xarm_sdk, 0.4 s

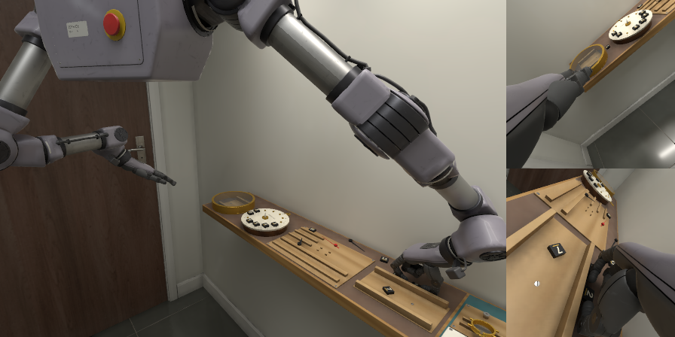R 214 -610 -4, 14 -3 -99, 59 81 6, 16, tips 15 25 108, 23 68 110, 5 43 74, -11 40 66, -27 37 59. L 241 239 108, 0 0 -100, -82 57 -1, 29, tips 56 -104 75, 30 -143 96, 5 -153 102, -20 -145 97, -44 -123 85. Base. Camera -477 -454 466, 89 36 -28, 37 -93 0
right.set_servo_cartesian([214.1, -609.6, -3.7, 176.7, 7.3, 143.6])
right.set_gripper_position(139)
right.move_thumb(15.2, 25.0, 108.5)
right.move_index(22.8, 67.9, 109.7)
right.move_middle(5.0, 43.5, 73.8)
right.move_ring(-11.3, 40.2, 65.7)
right.move_little(-27.0, 37.4, 59.3)
left.set_servo_cartesian([241.1, 238.9, 108.0, -179.7, 0.1, -124.6])
left.set_gripper_position(260)
left.move_thumb(55.6, -103.8, 74.7)
left.move_index(30.3, -142.9, 96.4)
left.move_middle(5.0, -153.4, 102.4)
left.move_ring(-20.1, -144.7, 97.2)
left.move_little(-44.4, -122.5, 85.1)
base.move(0.0, 0.0, 0.0)

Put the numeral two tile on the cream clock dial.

right.set_servo_cartesian([213.0, -610.7, -3.8, 176.7, 7.3, 143.6])
right.set_gripper_position(140)
right.move_index(23.0, 68.0, 109.7)
right.move_middle(5.0, 43.3, 73.3)
right.move_ring(-11.5, 40.1, 65.8)
right.move_little(-27.4, 38.1, 58.7)
left.set_gripper_position(255)
left.move_thumb(55.4, -103.9, 74.6)
left.move_index(30.0, -142.8, 96.6)
left.move_middle(5.0, -152.9, 102.9)
left.move_ring(-20.1, -144.6, 97.3)
left.move_little(-44.2, -122.8, 85.3)
